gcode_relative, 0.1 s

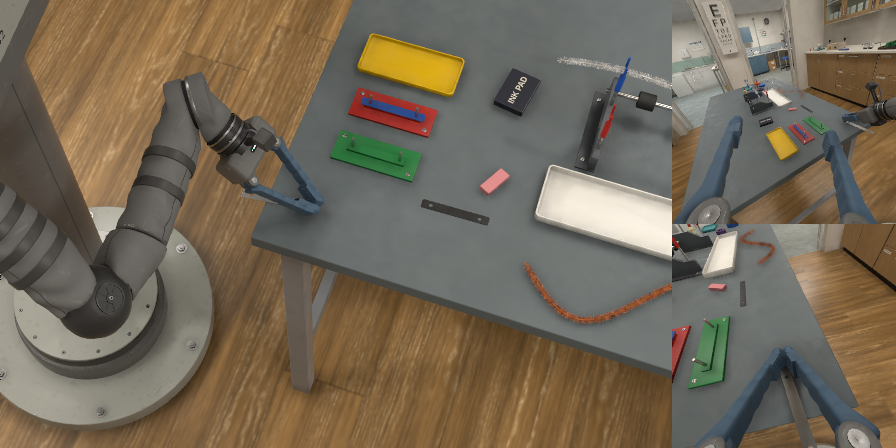R 529 -34 818, 76 -16 -63, -21 -98 0, 0. L 412 348 1051, 83 -50 -24, -55 -76 -33, 124. Camera 732 -810 2265, -10 46 -88, 98 22 1

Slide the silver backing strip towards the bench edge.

T1 G91 G1 X-0.9 Y0.1 Z4.4 A0.0 B0.0 C0.0 S0.4
